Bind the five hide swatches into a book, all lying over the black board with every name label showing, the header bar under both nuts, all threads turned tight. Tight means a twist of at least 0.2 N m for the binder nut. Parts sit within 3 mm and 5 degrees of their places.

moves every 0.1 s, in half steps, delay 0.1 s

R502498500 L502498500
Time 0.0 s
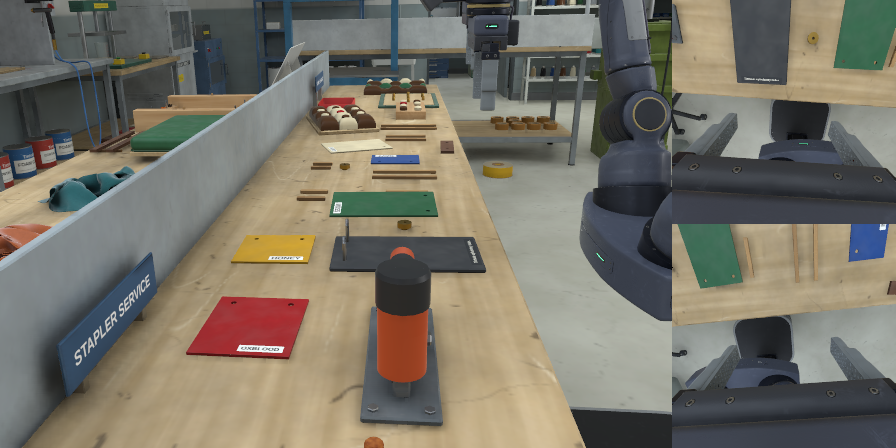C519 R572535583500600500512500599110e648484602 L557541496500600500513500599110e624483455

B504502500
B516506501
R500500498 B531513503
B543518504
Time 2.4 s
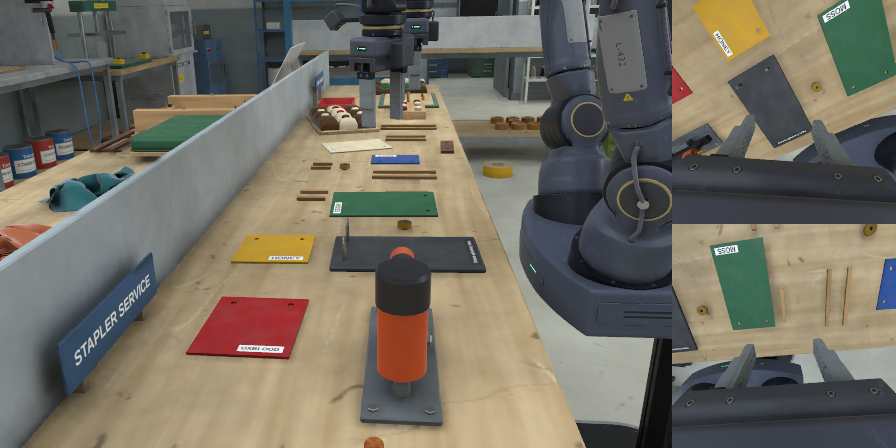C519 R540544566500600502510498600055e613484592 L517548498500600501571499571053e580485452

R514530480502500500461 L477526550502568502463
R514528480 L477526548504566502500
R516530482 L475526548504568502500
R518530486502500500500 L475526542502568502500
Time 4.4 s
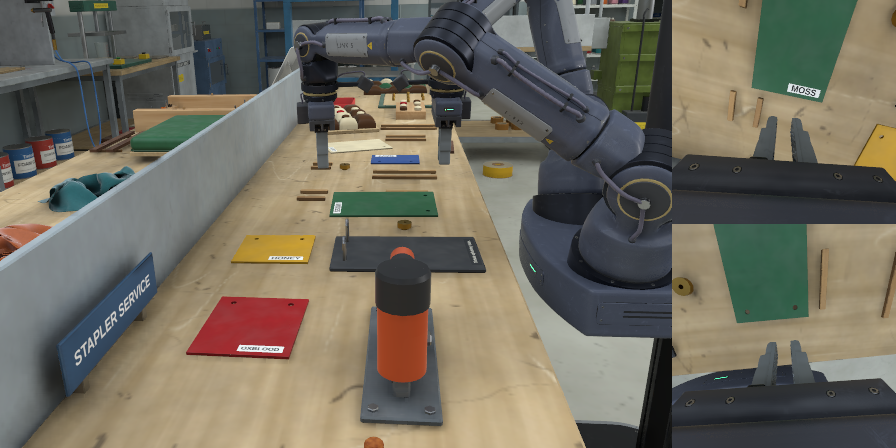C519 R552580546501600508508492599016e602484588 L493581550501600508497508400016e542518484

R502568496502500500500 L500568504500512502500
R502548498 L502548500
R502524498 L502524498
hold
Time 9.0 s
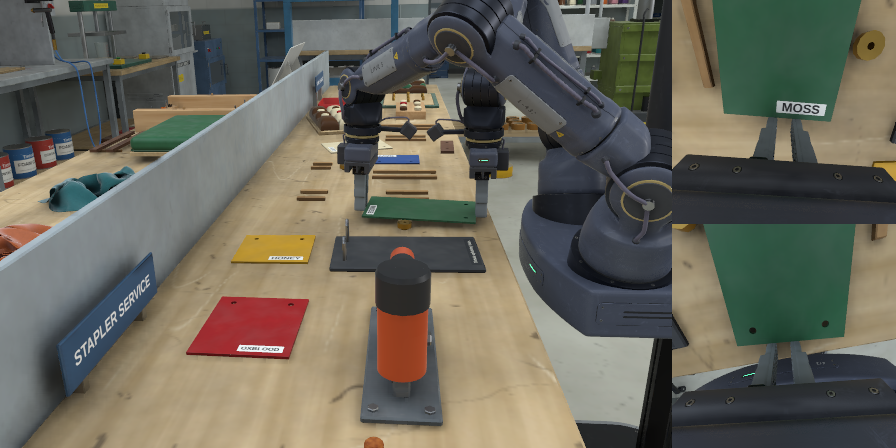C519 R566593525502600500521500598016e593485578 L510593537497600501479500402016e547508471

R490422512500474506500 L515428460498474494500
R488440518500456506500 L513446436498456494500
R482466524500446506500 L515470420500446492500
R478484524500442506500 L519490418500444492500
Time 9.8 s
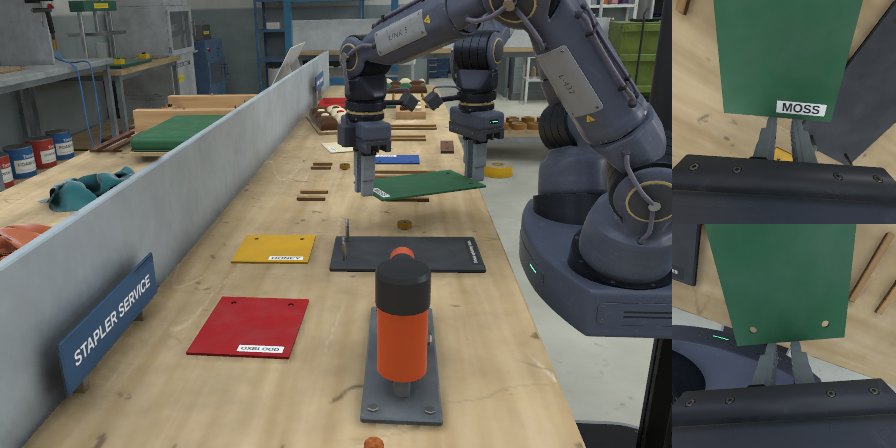C519 R563582534503600501455501590016e603484587 L512581509498600500545501411016e561495453

R454496509498442506500 L543500433502442494500
R452496505498442506500e472510508 L545500439502442494500
R450494499498442504500 L547498445502444496500
R446494495496442504500 L551498449502442496500
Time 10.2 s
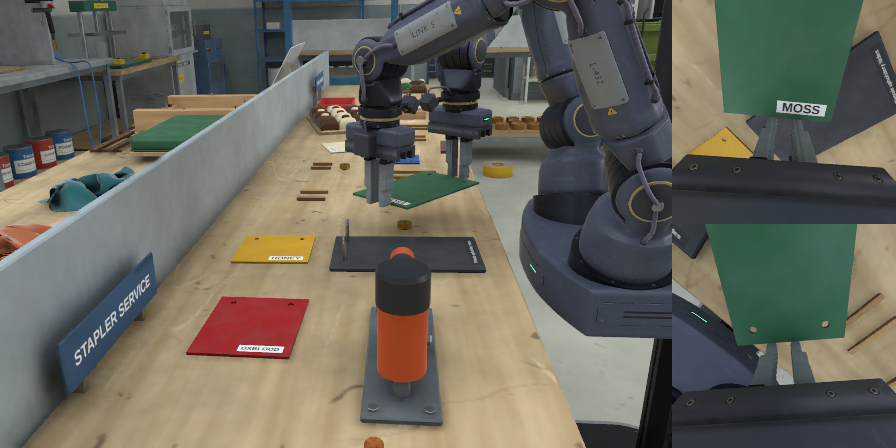C519 R555582537503600502423501564016e598486589 L518581494498600499577501436017e572490446

R446496489496442504500 L553498455502444496500
R442496485496442506500 L555498461504442496500
R442496479496442504500 L556498467504442498500
R442494473494442504500 L556498471504442498500
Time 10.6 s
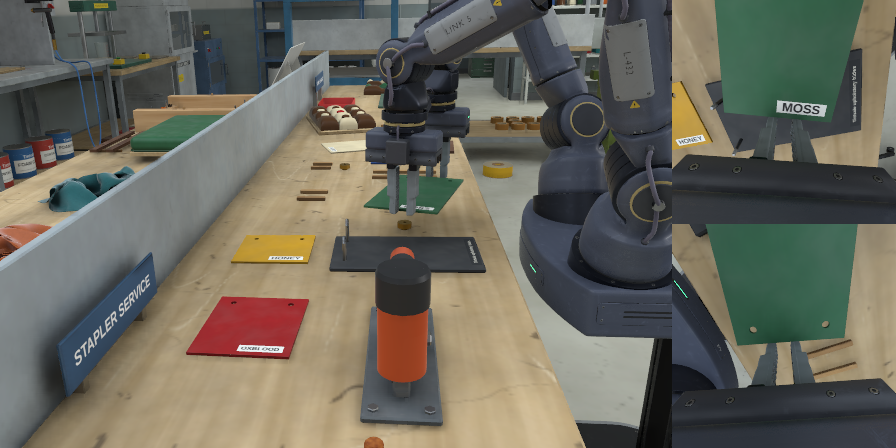C519 R544582537502600502404501529016e589489589 L527581483499600498596500472017e583486442

R442496467494442502500 L556498477504442498500
R443496461494442502500 L554496481504442500500
R443496453494440502500 L554496487504442500500
R445496449494440502500 L552496493504442500500
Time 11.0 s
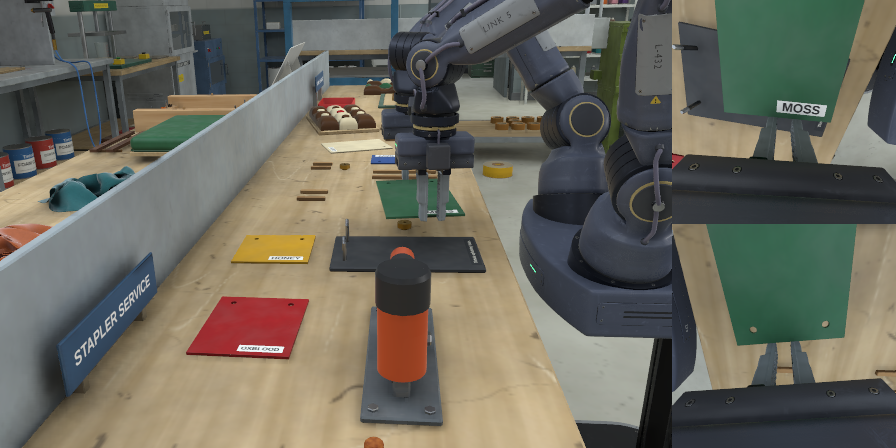C519 R532582532501600502401501489016e578494587 L538581476500600498599500512017e594484438

R449496443494440502500 L550498497504440500500
R453498437494440500500 L546496503504442502500
R455498431496440500500 L542496507504442502500
R459496429496440500500 L538496511504442502500
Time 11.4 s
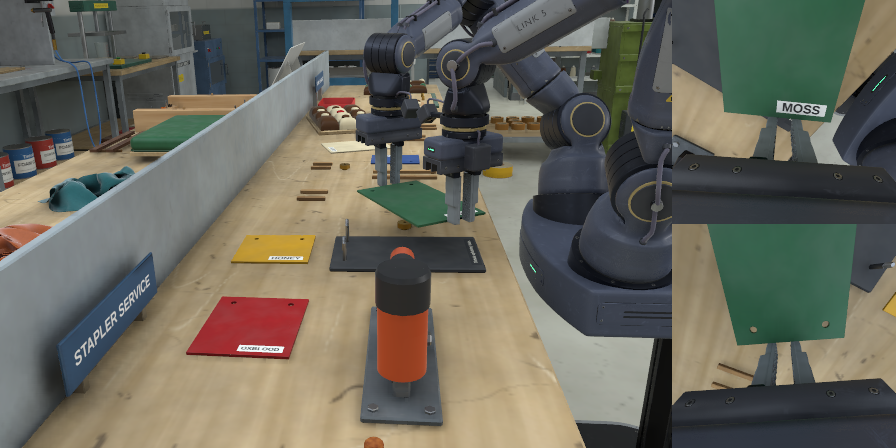C519 R520582523500600502414501450016e566502582 L548582474501600498586501550017e603483436

R465496424494440500500 L532496516506440502500
R471496420494440498500 L528496520504440504500
R475498416496440498500e453548447 L524496524504440504500
R481498414496438496500 L518496526504442504500
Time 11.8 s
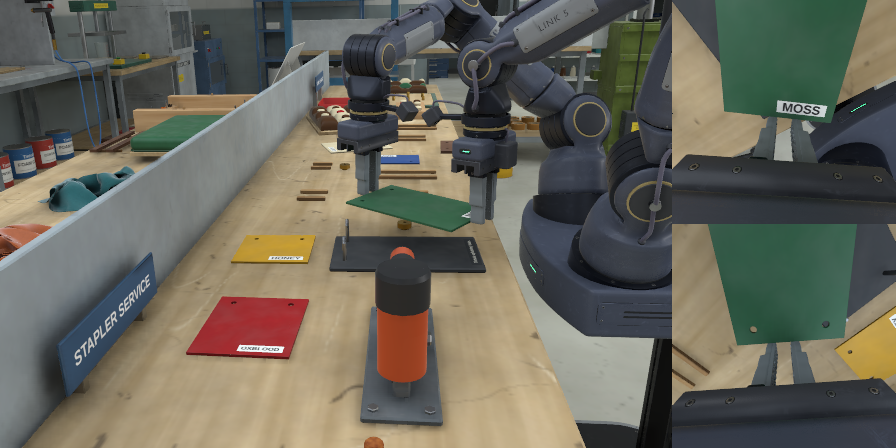C519 R511581510499600502440501420016e556510572 L556582475502600498559501581017e608484435

R487500412496438496500 L512494526504440506500
R495498414496442496500 L506494528504442506500
R501500424498448496500 L500496526502450506500
R507504436498456496500 L494500524502458506500
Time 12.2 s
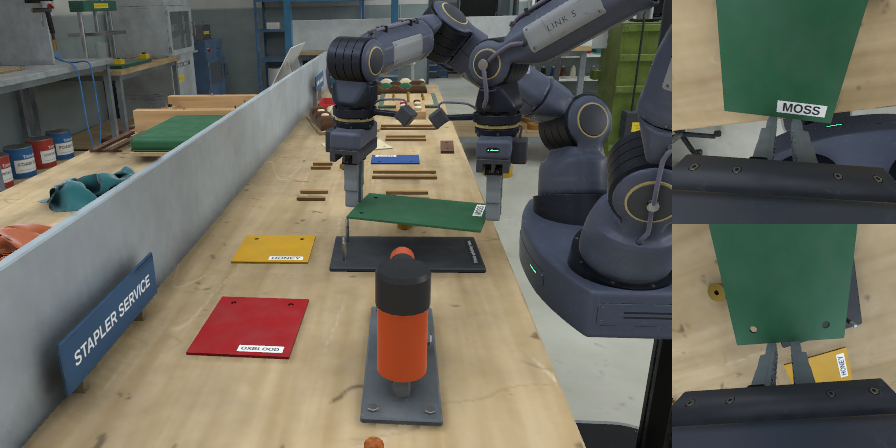C519 R505581495498600501475501403016e550518559 L560582479502600499524501597017e609484435

R511510452498466496500 L490506518502468506500
R516514466498476494500 L490508514502478506500
R518510482 L488506508
R518504492
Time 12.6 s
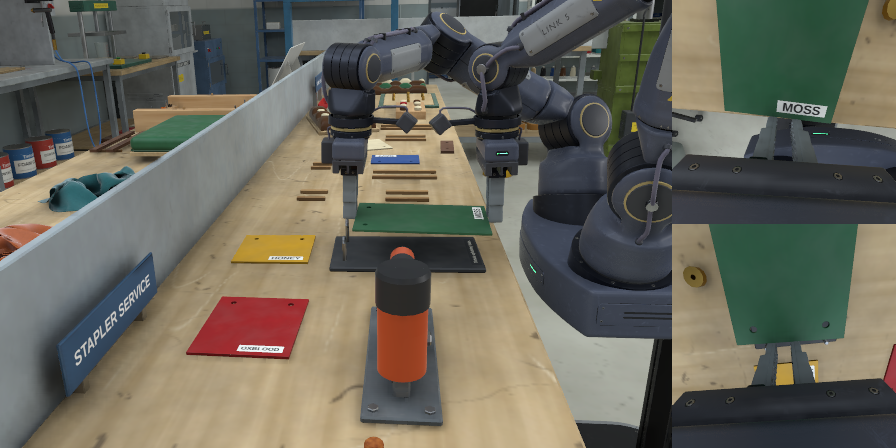C519 R504584488498600501490500400016e549521553 L561584481503600499509501600017e606484436

hold
hold
R502502494498494494500 L470496506500496508500
R486502494498492494500 L454498509500494508500
R478504494498492494500 L446498509498492506500
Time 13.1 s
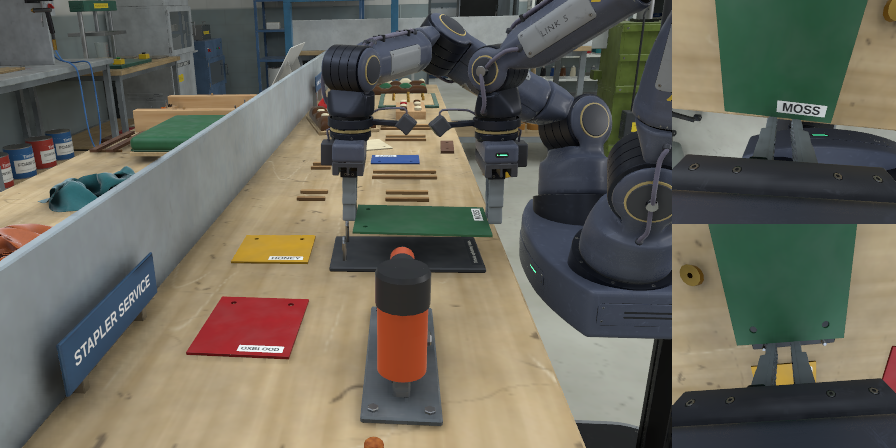C519 R502584488498600500492500400016e548523551 L559584482502600499508501600017e603483437

R484504494496494496500 L452498507
R494506494498494496500 L462500505
R506506496 L474502504500496508500
R514506496500496494500 L480504502
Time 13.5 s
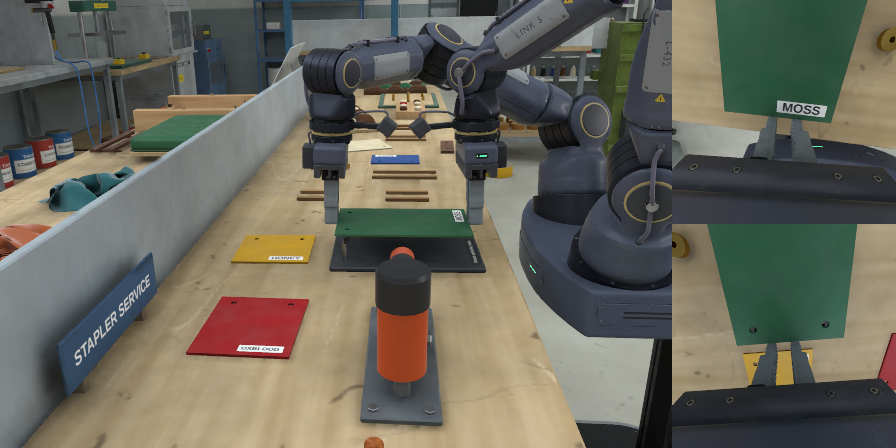C519 R496585487497600498494498400016e547526549 L553585483503600498506502600017e597483439

R516508498 L484504502
R518510498 L486506502
R518512496 L486506502
R518508496 L486502502
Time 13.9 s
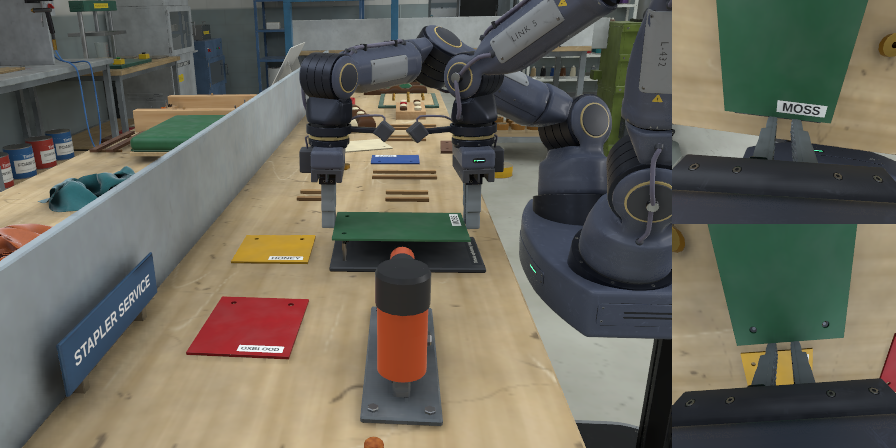C519 R495587487497600498494498400016e547527549 L552587483503600497505502600017e596484439

L486498502
hold
hold
R518502500 L486500502500500506500
R518508500 L486504502
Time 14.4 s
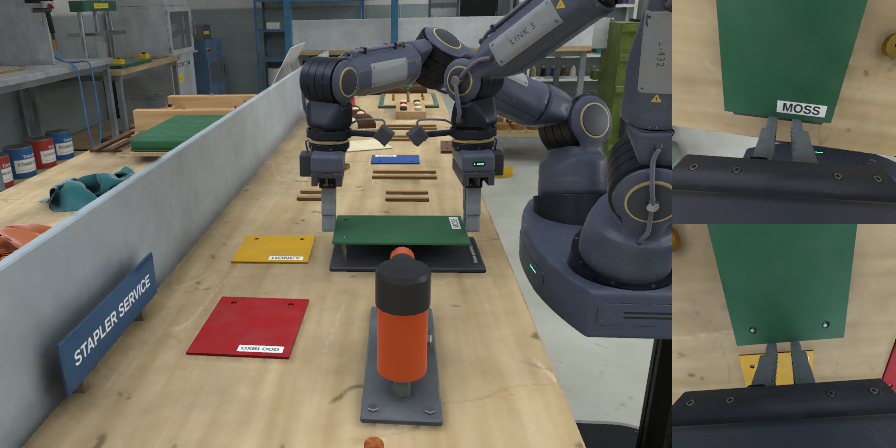C519 R495588487497600498494498400016e546527549 L552588483503600497505502600017e595484439

R518518500500498494500 L486514502
R518528498 L486524502
R518534498 L486530502
R518534498 L486528502
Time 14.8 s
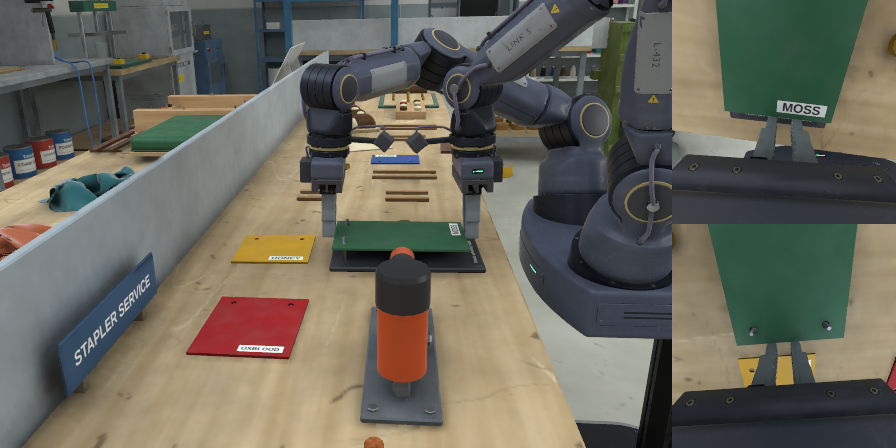C519 R495592487497600498493498400016e546529550 L552593483503600497506503600017e591484441

R518524498 L486520502
R518514498 L486508502
L488500502
hold
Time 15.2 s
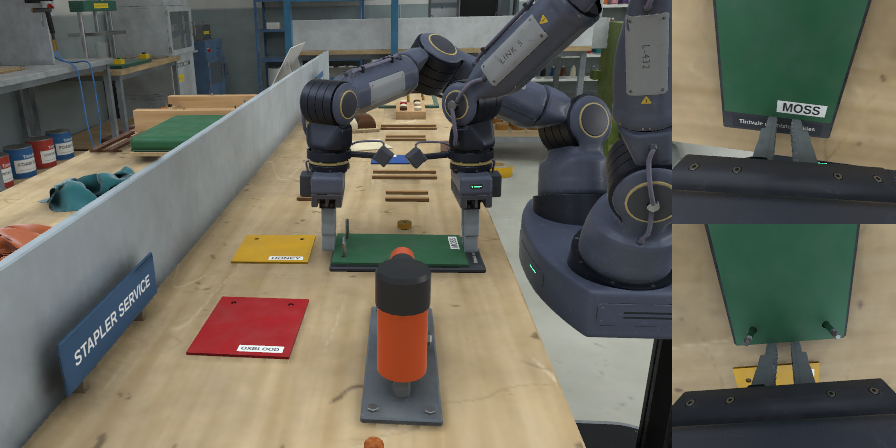C519 R495597487497600498493498400016e545530550 L552597483503600497506503600017e589485442

hold
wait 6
R512498496 L492496504
R508498498 L498496502
R504498498 L502496502
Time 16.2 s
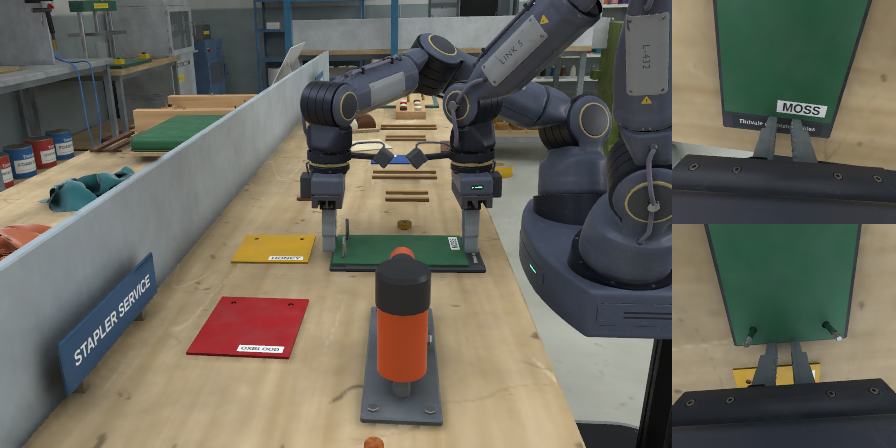C519 R495597487498600498494498400016e545530549 L552597483502600497506502600016e589484442

R500498500 L506496502
R498494500 L506494502
R498488502 L506488502
R500478502 L504466502
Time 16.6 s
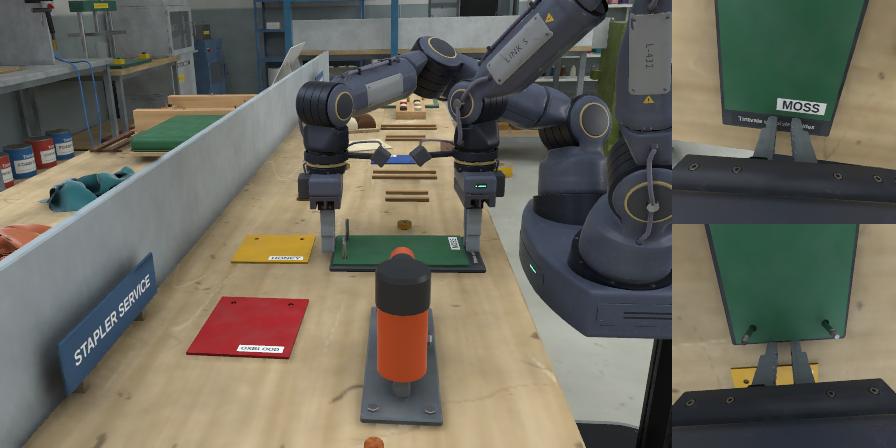C519 R495597487500600498495498400016e545531548 L553596483500600498505502600016e591484441

R500466502 L502442502
R502448500 L502430500
R502438500 L502434502
R502442502 L502458502
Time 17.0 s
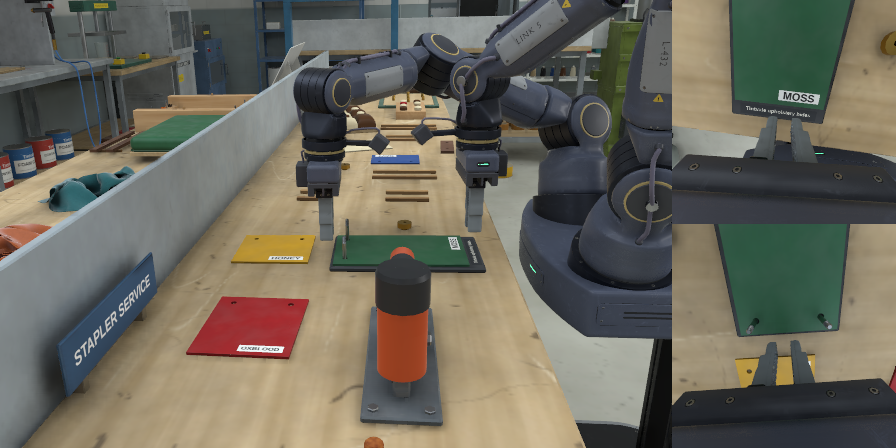C519 R495589487500600498495498400016e546528547 L553585483500600498505502600016e601483438

R502456502
R502478502
hold
R502498502
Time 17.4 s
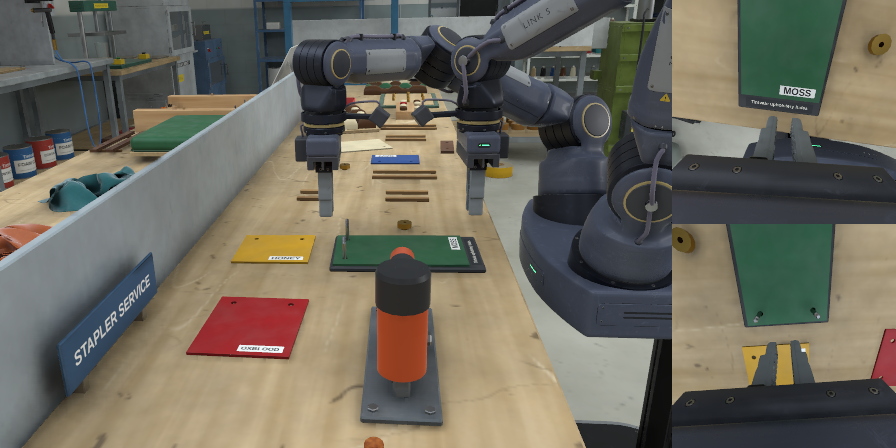C519 R495581487500600498495498400016e548526546 L553581483500600498505502600016e602483437

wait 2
R502498502
R502498504
L502500504
R502498504
hold
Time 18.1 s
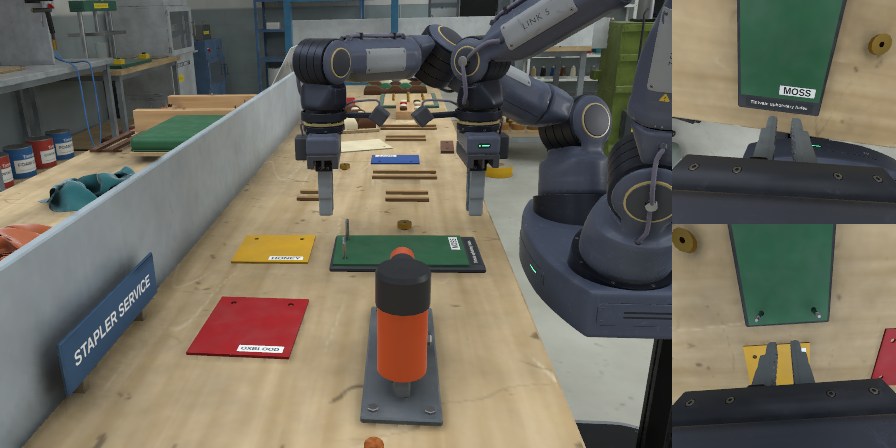C519 R495581487500600498495498400016e548526546 L553581483500600498505502600016e601483437

hold
hold
B496500500
B485500499
B473500499
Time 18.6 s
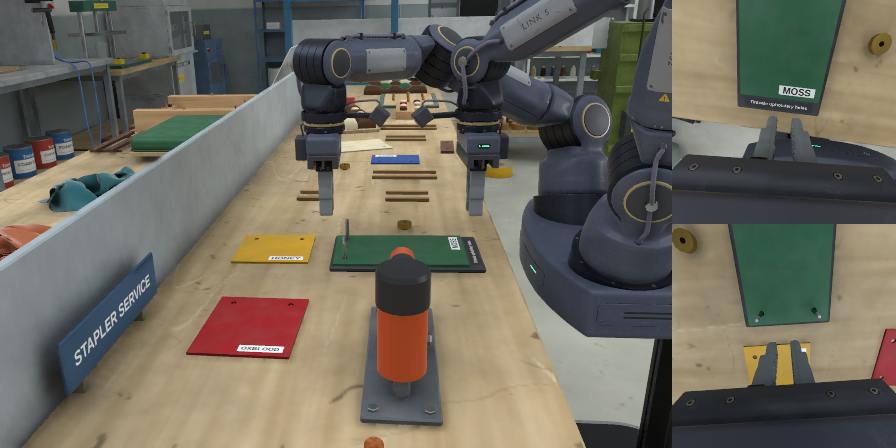C519 R496582487501600498495498400016e550526546 L554582483501600498505502600016e604483437

B471500499
B481500499
B494498500
B501494500
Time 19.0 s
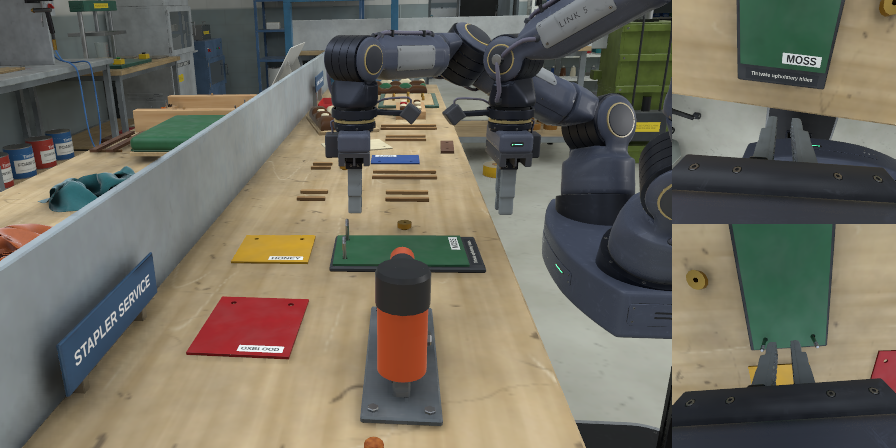C519 R506581487500600498494498400016e558526546 L564581482500600498505502600016e611483437

B502488500
B501482500
B500475500
B499470500
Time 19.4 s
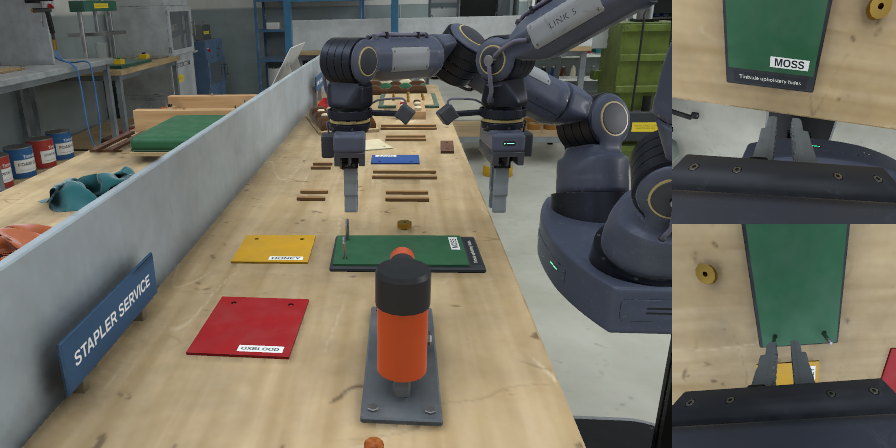C519 R505581493500600498494498400016e558526553 L563581489500600498505502600016e612483443

B499464500
B500460500
B500454499
B500449499
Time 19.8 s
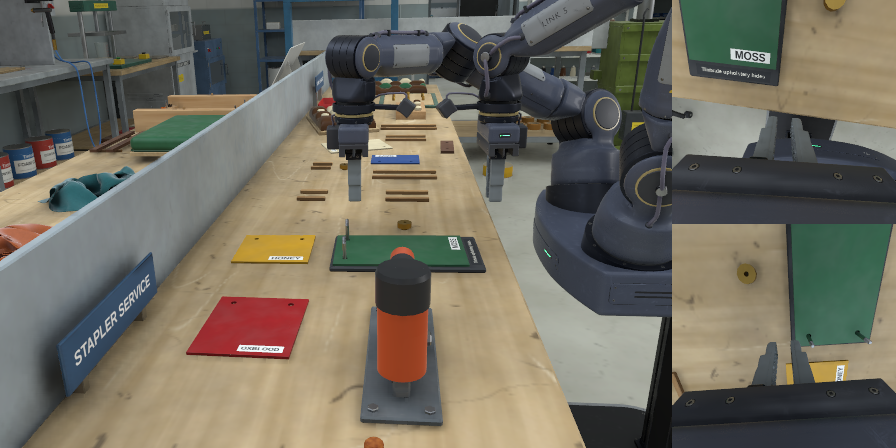C519 R507581510500600498494498400016e560526569 L565581505500600498505502600016e614483459

B500445500
B500441500
B500436500
B500434499
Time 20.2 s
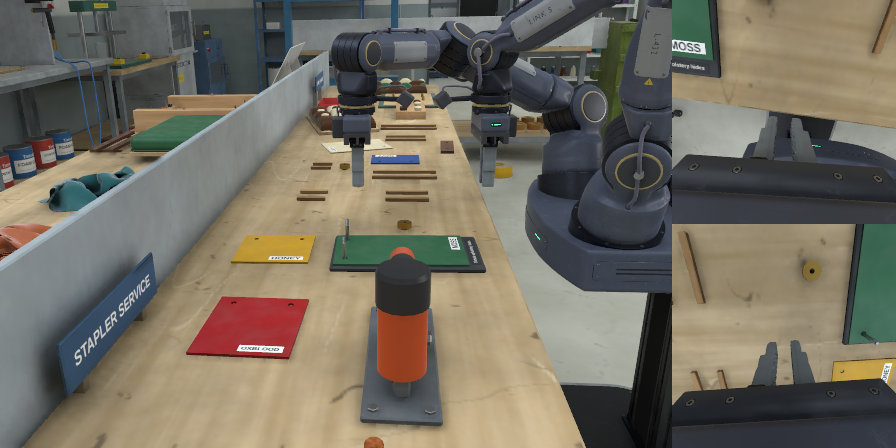C519 R510581534500600498494498400016e563526592 L568581529500600498506502600016e616483483

B500430500
B500429499
B500425500
B500424499
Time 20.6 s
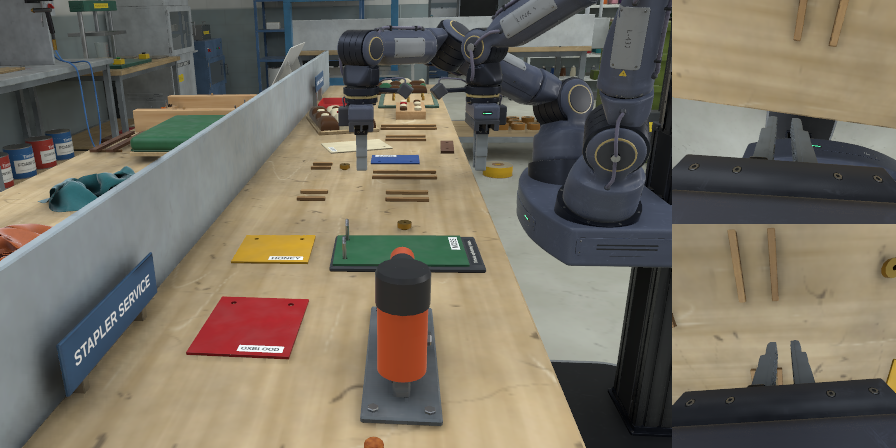C519 R513581563500600498494498400016e566526622 L571581558500600498506502600016e619483512

B500422500
B500421500
B500422500
B500423499
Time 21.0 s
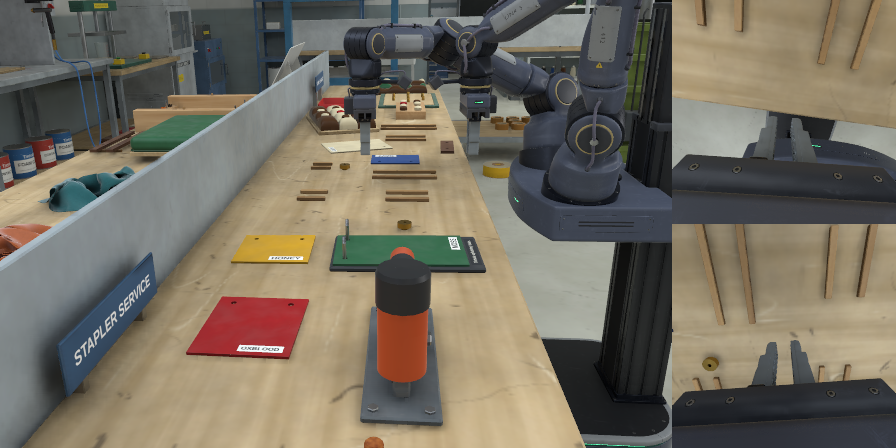C519 R516581592500600498494498400016e569526646 L574581587500600497506503600016e622483537

B500423499
B500422499
B500423500
B500427500
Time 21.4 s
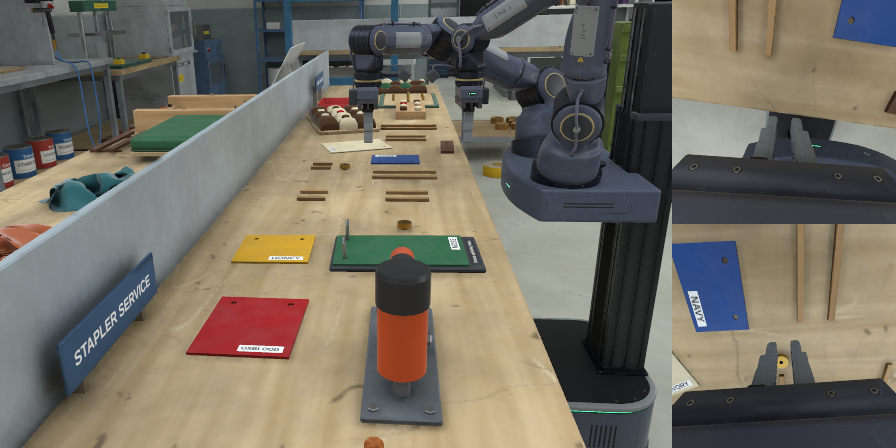C519 R520581627500600498494498400016e574526685 L578581623500600497506503600016e626483576

B500428500
B500433499
B500435499
B500439500
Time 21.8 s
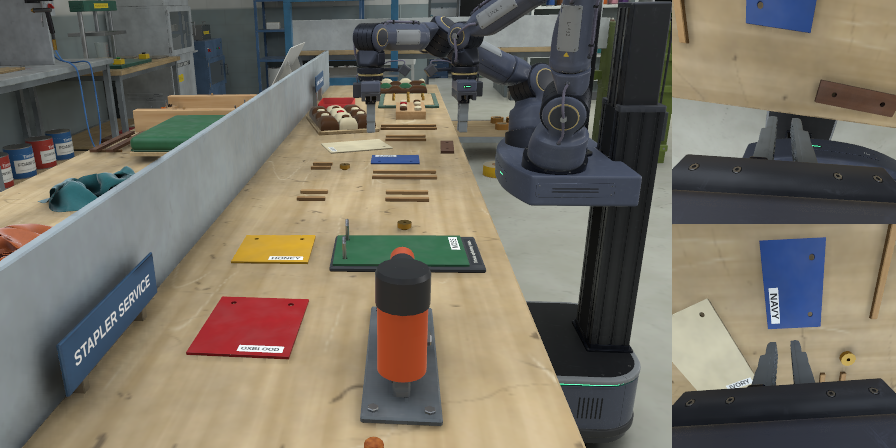C519 R523581656500600498494498400016e577526714 L582581651500600497506503600016e630483604

B500442500
B500447500
B500452499
B500456500
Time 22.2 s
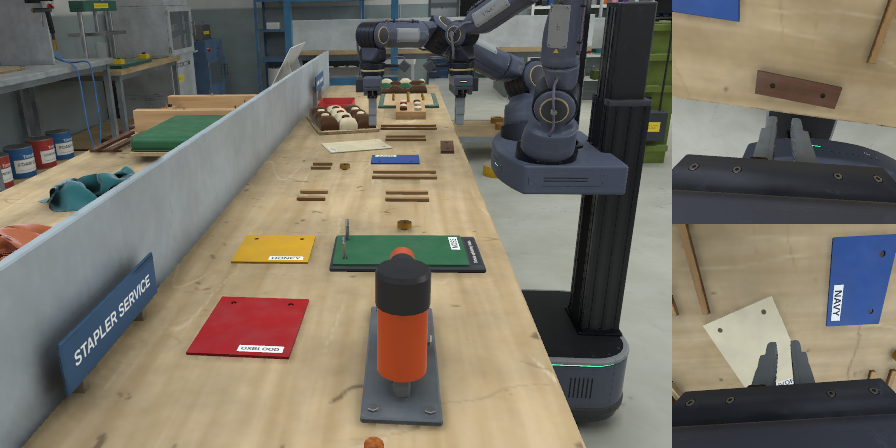C519 R526581678500600498494498400016e579526736 L584581673500600497506502600016e632483627

B500461500
B500467500
B500472500
B500478500
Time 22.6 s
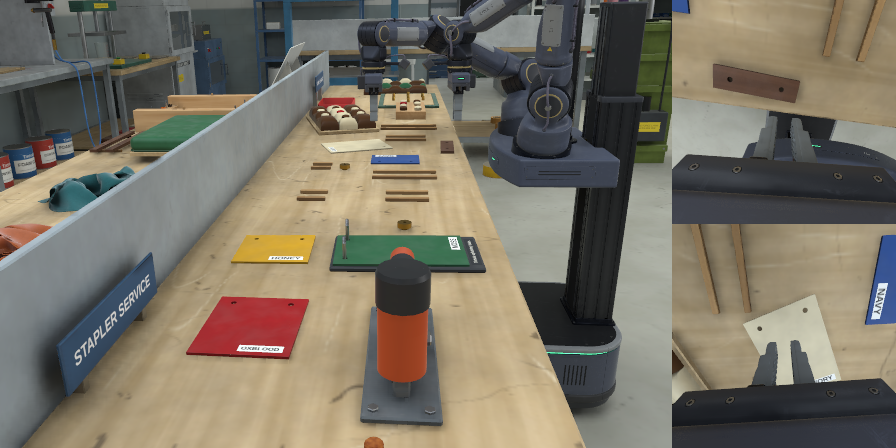C519 R528581692500600498494498400016e581526751 L586581688500600497506503600016e634483641

B500484500
B500490500
B501496500
B509499500
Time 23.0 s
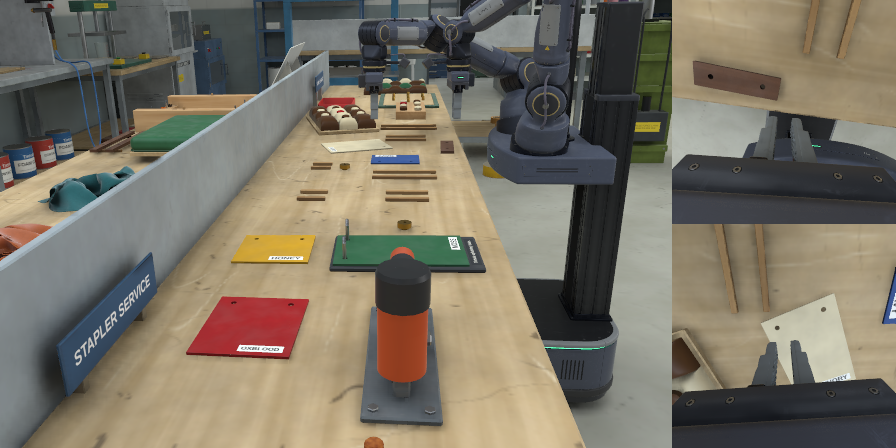C519 R528581697500600498494498400016e582526755 L586581692500600497506503600016e634483646

B521501500
B529500500
B525500500
hold
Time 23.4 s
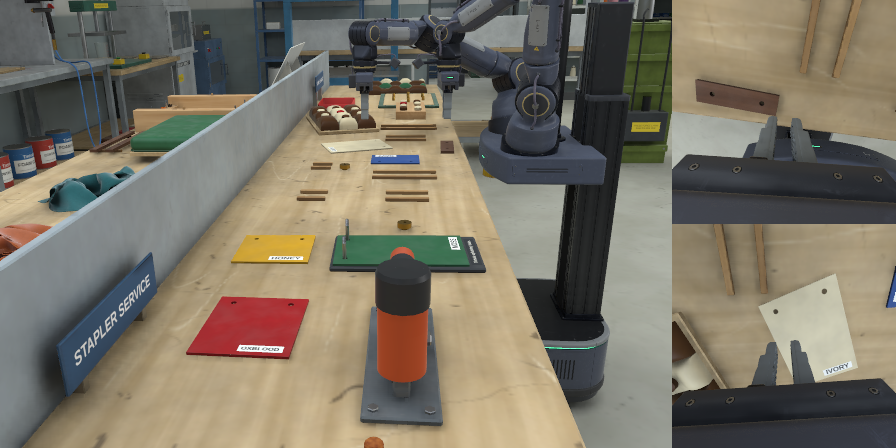C519 R518582698500600498494498400016e572526756 L576582693501600498506502600016e625483647

hold
hold
hold
hold
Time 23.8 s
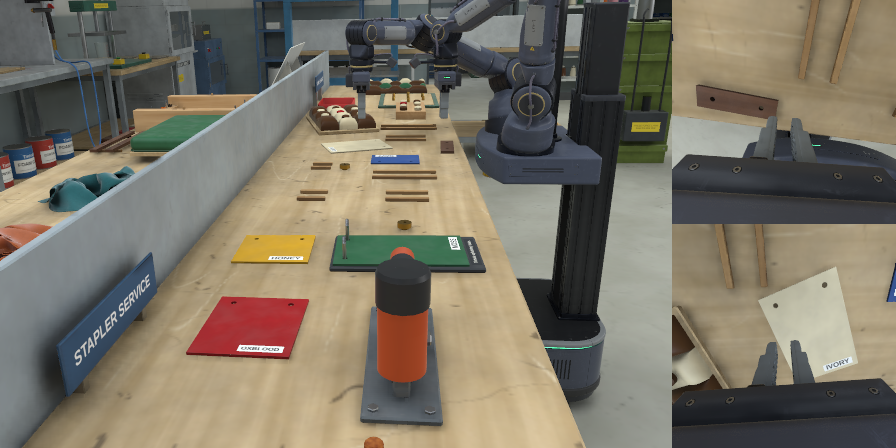C519 R519581698500600498494498400016e572526756 L577581693500600498506502600016e625483647

hold
hold
hold
R498498514500514500500 L494498484500514500500
R494498528500530500500 L484498466500530500500
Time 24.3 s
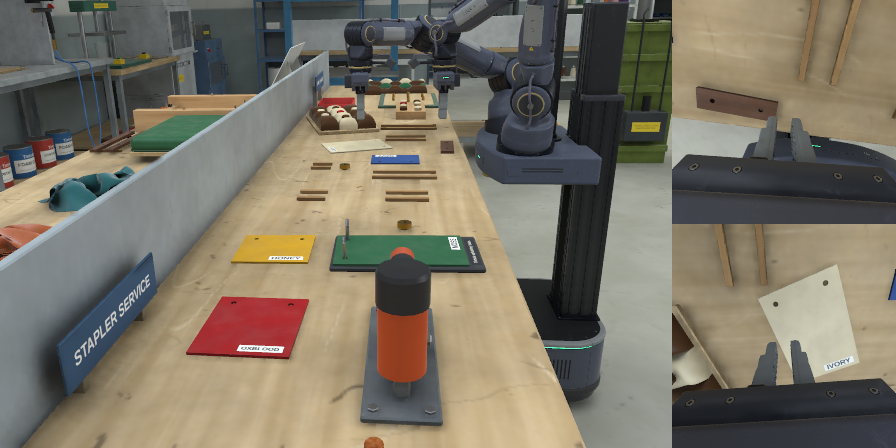C519 R518581698500600498493498400016e572526757 L577581693500600498507502600016e625483646

R495498542500548500500 L469498446500548500500
R499498548500560498500 L459500437500560498500
R503498552500566498500 L449500433500566498500
R509500550500568498500 L443500435500568498500
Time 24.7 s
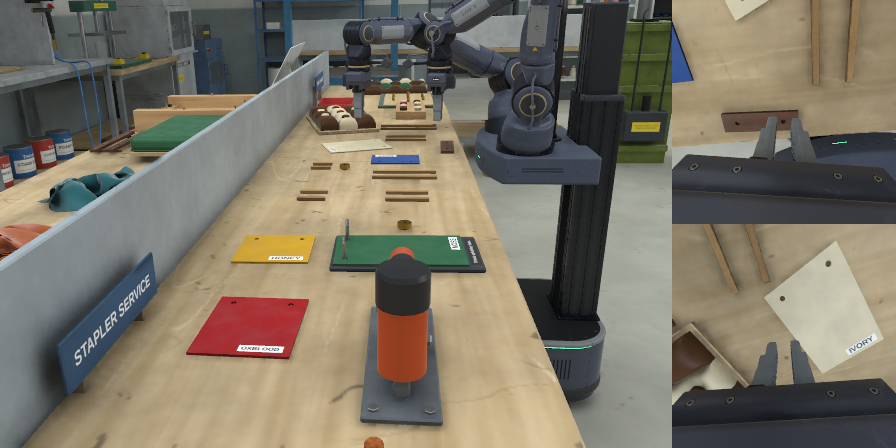C519 R517581706500600498459498409016e573522764 L569581682501600498541501591016e625484645

R517498544500568500500 L435498439500568500500
R521498540502566500500 L431498443500568500500
R526498532502566500500 L425498449500568500500
R530498526500566498500e514476528 L421498457500566500500
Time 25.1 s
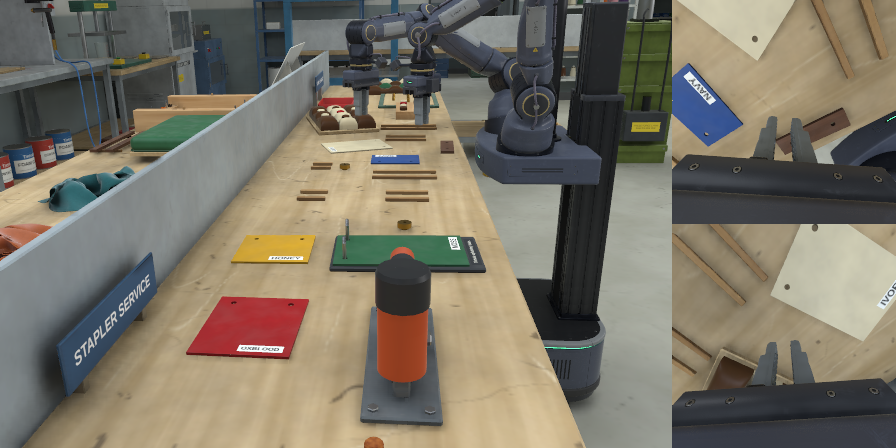C519 R521581715500600499421499438016e576516772 L555581669501600499578500562016e617485646

R534496518500566498500 L418498465500566500500
R536498512500568498500 L414498471500568500500
R538498503500568500500 L414500479500568502500
R538498497500566500500 L414500485500568502500
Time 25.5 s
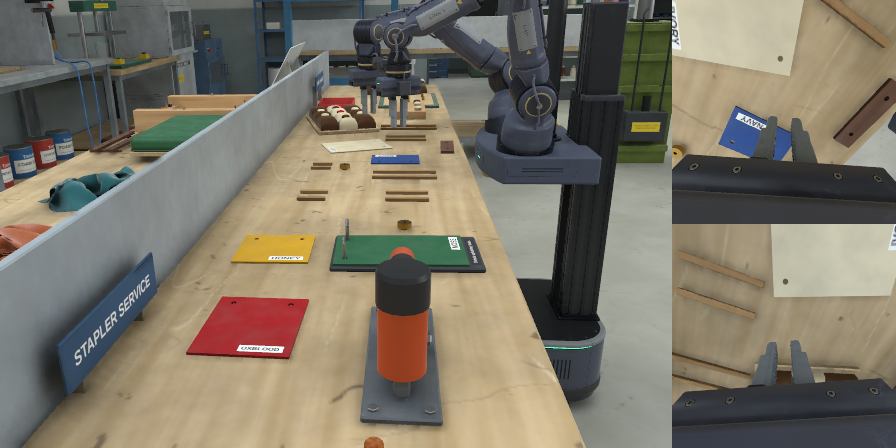C519 R526581718500600499403500475016e579511775 L540581663501600499597499526016e607488646

R540498489500564500500 L416498495500566500500
R538498481500566498500 L416498501500566500500
R536498474500568498500 L414498509500568500500
R532498470502566500500 L418498513500566502500
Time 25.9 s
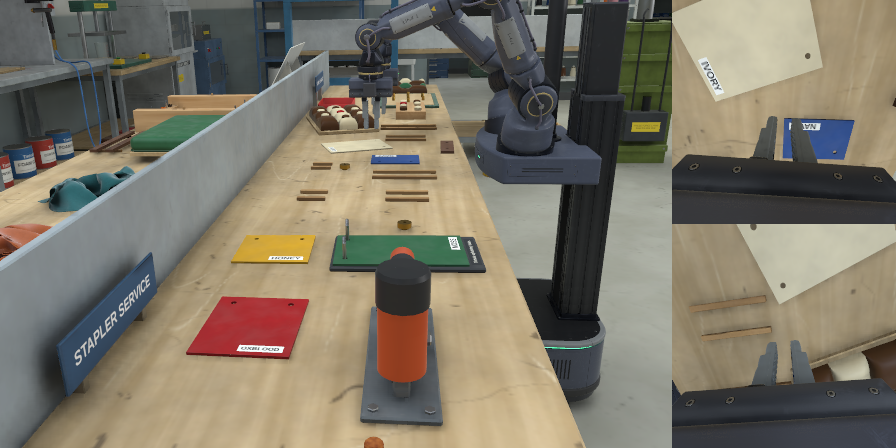C519 R535581714500600499404500528016e585505773 L519581662501600499596499473016e589497646

R530498464502566500500 L422498521500566502500
R527498456500566500500 L426498527500566502500
R521498448500568500500 L430500535502568500500
R515500446500566500500e501508452 L437500539502566500500
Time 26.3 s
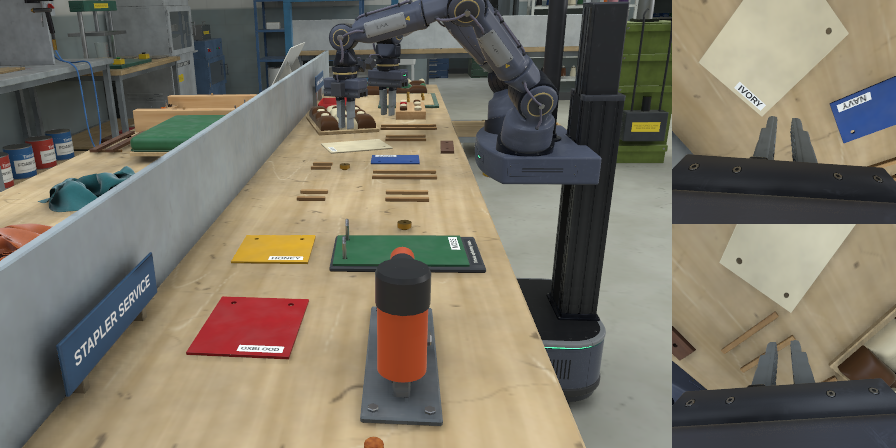C519 R540581706500600500427500568016e587503764 L503581667500600499573499432016e576507649

R509500442500566500500 L443500541500566500500
R505506442500564500500 L449504545500564502500
R501528450500552500500 L464528536500552502500
R500550464500538500500 L478550528500538502500
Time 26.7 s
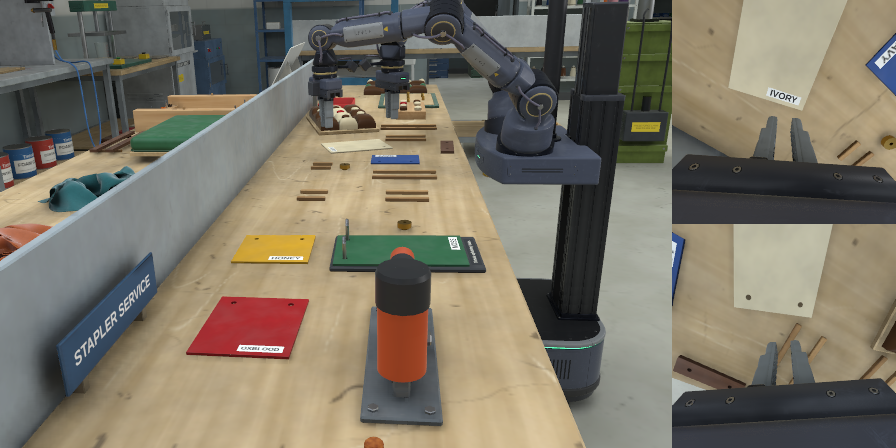C519 R541582695500600500460500592016e587505756 L493582674501600500540499409016e568514654

R498554482500520500500 L490554514500520500500
R500542496 L496542506
R502524502 L502522502
hold
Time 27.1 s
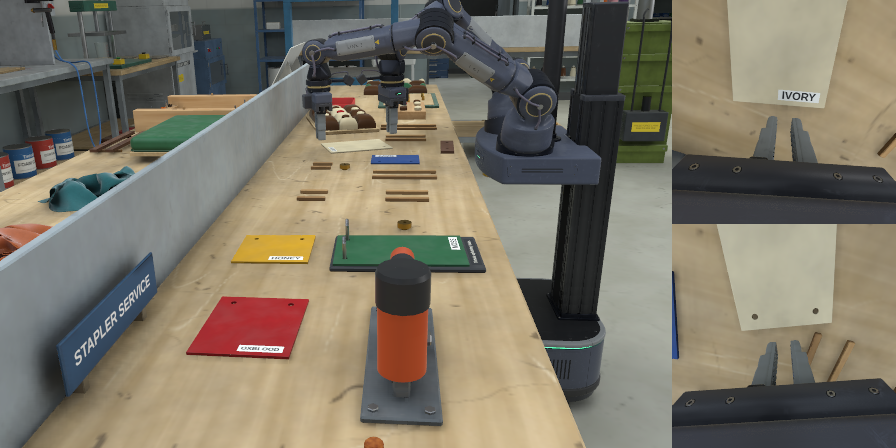C519 R540592690501600501477499597016e585509750 L489593677501600500523500403016e563521656

hold
hold
hold
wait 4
R500504498 L502500502
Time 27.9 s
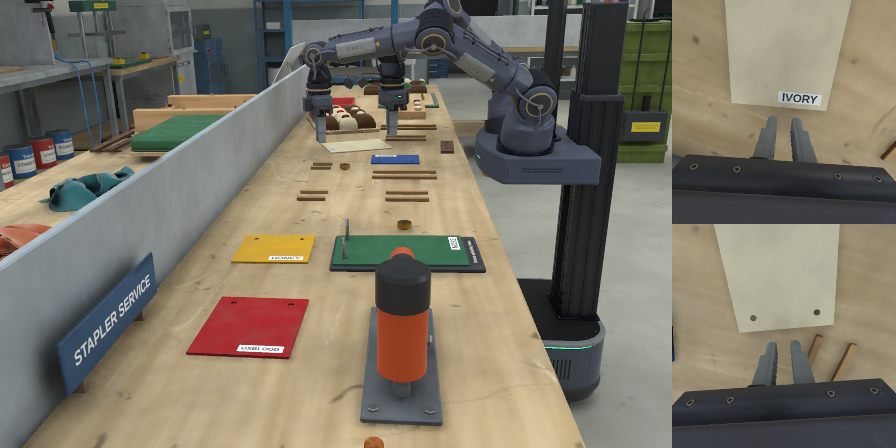C519 R540593690501600501476500597016e585509750 L490593678501600500524500403016e564520655

R498512494 L502506500
R500518494 L502514500
R502518498498500502500 L504518500
R502520502 L504520502
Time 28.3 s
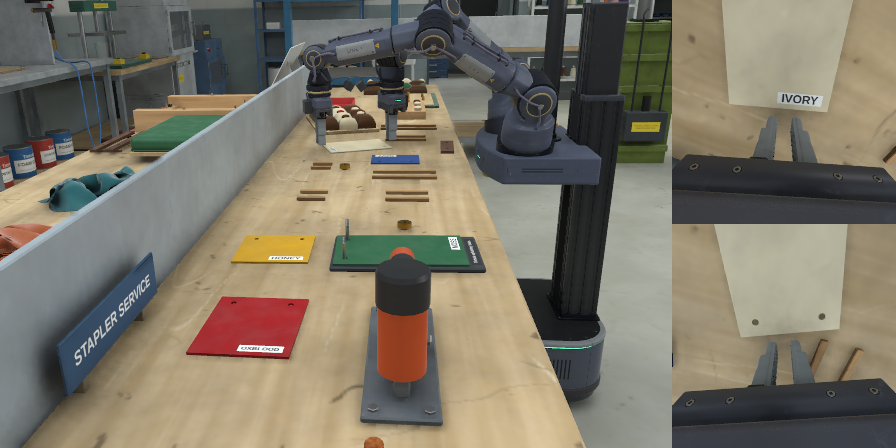C519 R540596689500600500476500597016e584511749 L489596677500600500524500403016e563521655

R502520504 L504520502
R502514502 L502514502
R500506500
R496500500 L508500502
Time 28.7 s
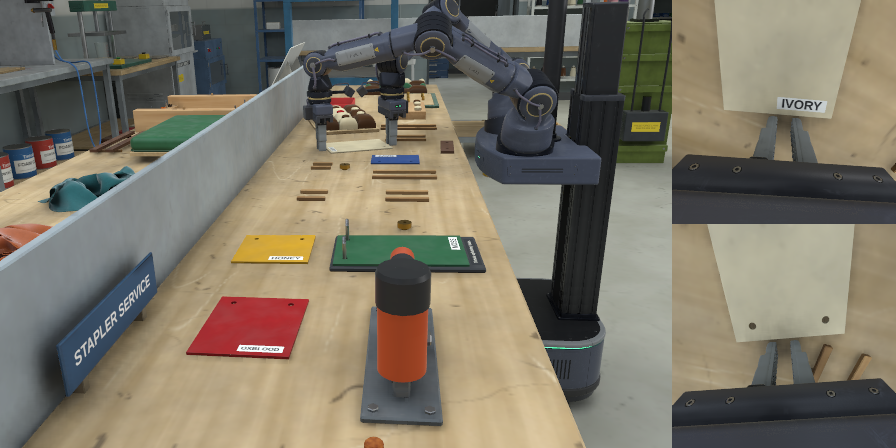C519 R540599689500600500476500597015e584512748 L490599677501600500524500403016e563522655

R490500500 L512498504
R488500498 L514498506
R490500498 L514498506
R488500498
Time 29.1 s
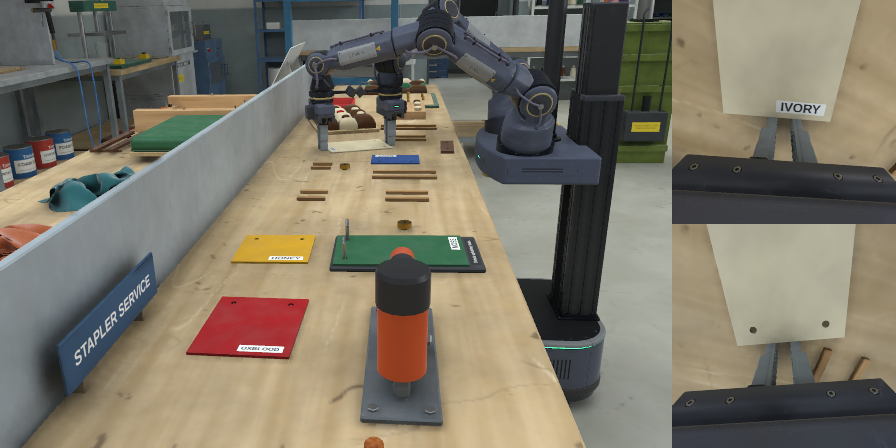C519 R539599689501600500476500597016e583513748 L491599677499600500524500403016e564520654

hold
hold
L514500508
Le498508492
Le496516484
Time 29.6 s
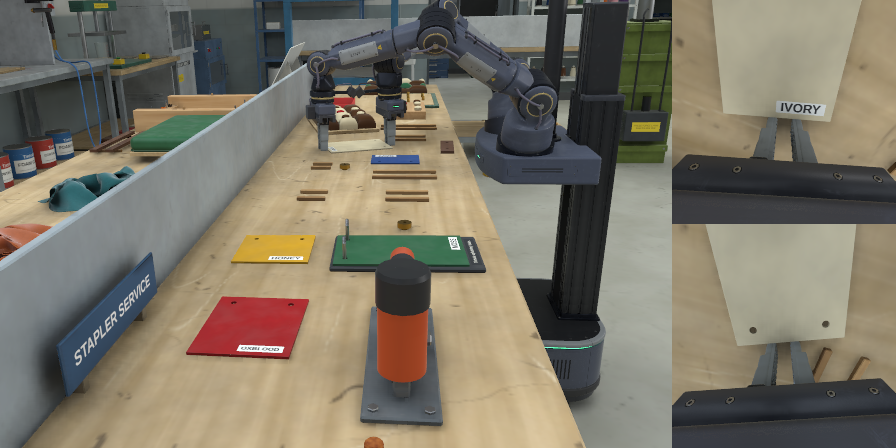C519 R539599689502600501476500597016e582513748 L491599677498600499524500403016e564520653

hold
R488492498 L514492508e498512488
R488480498 L514478508
R488450498 L514454508
